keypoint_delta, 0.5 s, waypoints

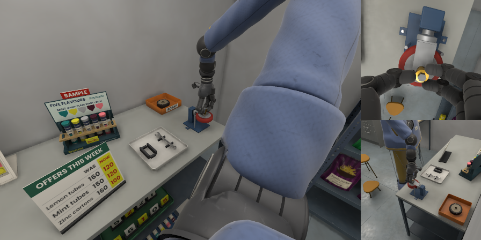R 140 452 753, 5 100 2, 63 -5 77, 11, tips 0 -19 158, 15 16 160, -15 13 160. Base. Head -62 34. Camera 580, 0 56 83, 100 0 0

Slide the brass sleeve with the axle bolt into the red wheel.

R500507500507500509493501492t500507497i500493497m500496498 E500500
